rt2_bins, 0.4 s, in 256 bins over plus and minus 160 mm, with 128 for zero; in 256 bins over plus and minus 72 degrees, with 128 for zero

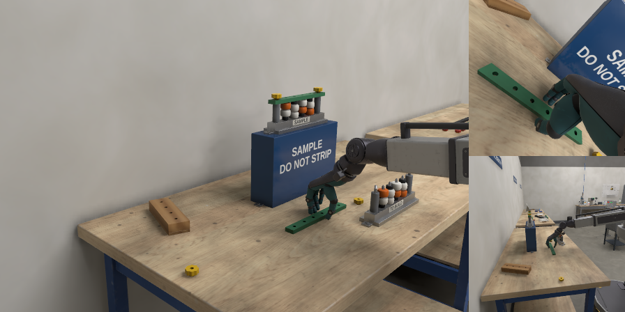R 773 22 18, 0 0 -100, 99 17 0, 38, tips 15 21 122, 21 75 123, 4 73 123, -13 75 120, -28 77 107. Base. Camera -78 921 526, 79 -55 -27, -58 -82 0

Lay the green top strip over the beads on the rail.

0 128 128 126 128 128 128 227 128 131 128 128 123 128 128 125 128 128 122 128 128 122 128 128 128 128
